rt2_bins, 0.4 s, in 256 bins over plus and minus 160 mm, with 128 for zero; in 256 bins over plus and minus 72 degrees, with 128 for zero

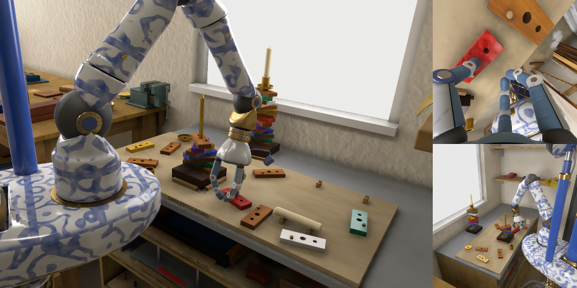R 384 -54 55, -27 -13 -95, -86 -41 30, 33, tips 0 -55 147, 9 5 147, -8 5 146. Base. Camera -50 -721 499, 48 80 -36, 87 -49 5

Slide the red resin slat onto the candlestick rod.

0 162 130 128 128 128 128 190 128 124 128 128 128 128 128 128 128 128 128 128
